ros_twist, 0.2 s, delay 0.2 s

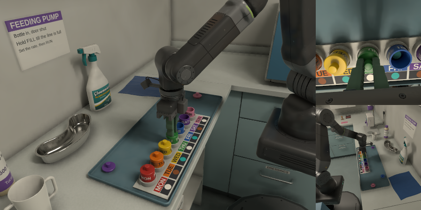R 392 321 940, 1 1 -100, 15 -99 0, 13. Camera 72 831 1371, 51 -71 -49, -83 -56 -5

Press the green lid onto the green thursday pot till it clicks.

twist: {linear: {x: 0.002, y: 0.001, z: 0.005}, angular: {x: 0.00, y: 0.00, z: 0.00}}
gripper: {position: 0.027}
